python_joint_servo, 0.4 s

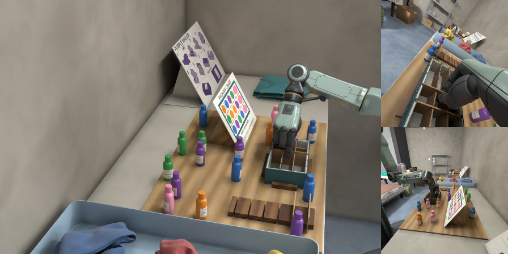R joints 52 12 89 44 -102 -84, 457 -244 75, 6 10 -99, 74 66 11, 0, tips 19 47 148, 22 63 150, 8 54 76, -13 52 67. Torso joints 718. Base. Camera 1314 937 908, -35 -82 -46, -92 39 0
arm.servo_j([0.906, 0.204, 1.554, 0.773, -1.778, -1.464])
arm.gripper.move(0.000)
arm.move_thumb(0.019, 0.047, 0.148)
arm.move_index(0.022, 0.063, 0.150)
arm.move_middle(0.008, 0.054, 0.076)
arm.move_ring(-0.013, 0.052, 0.067)
torso.move(0.718)
base.move(0.000, 0.000, 0.000)

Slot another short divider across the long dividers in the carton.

arm.servo_j([0.906, 0.203, 1.535, 0.770, -1.765, -1.478])
arm.move_thumb(0.019, 0.044, 0.148)
arm.move_index(0.022, 0.065, 0.150)
arm.move_middle(0.008, 0.053, 0.076)
